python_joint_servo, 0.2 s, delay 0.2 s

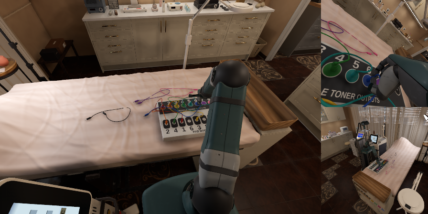R joints 25 45 99 -1 0, 627 -250 71, 0 0 -100, 90 -43 0, 0, tips 17 35 106, 20 53 107, 7 44 71. Torso joints 620. Base. Head -12 49. Camera 15 157 798, 64 -14 -75, -21 -98 0
arm.servo_j([0.440, 0.792, 1.725, -0.024, 0.001])
arm.gripper.move(0.000)
arm.move_thumb(0.017, 0.035, 0.106)
arm.move_index(0.020, 0.053, 0.107)
arm.move_middle(0.007, 0.044, 0.071)
torso.move(0.620)
base.move(0.000, 0.000, 0.000)
head.move(-0.214, 0.854)

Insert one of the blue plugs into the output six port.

arm.servo_j([0.441, 0.797, 1.725, -0.028, 0.000])
arm.move_thumb(0.018, 0.036, 0.105)
arm.move_index(0.019, 0.055, 0.106)
arm.move_middle(0.006, 0.044, 0.071)
